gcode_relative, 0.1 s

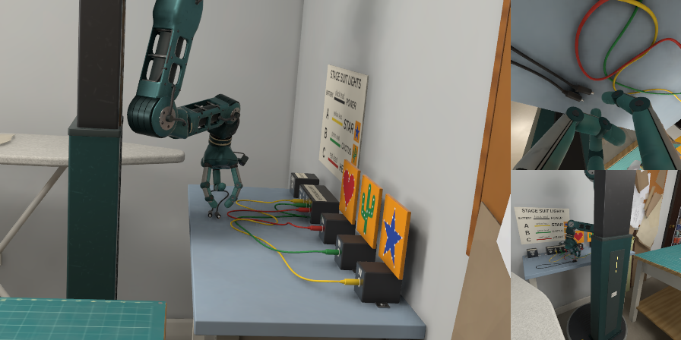R 188 93 43, 4 -36 -93, 9 -93 36, 29, tips 0 30 106, 17 10 152, -17 10 152. Base. Camera -31 -1554 491, 18 96 -21, 98 -17 7

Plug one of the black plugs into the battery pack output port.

G91 G1 X0.7 Y0.7 Z-7.8 A-0.1 B0.1 C-0.2 S28.9
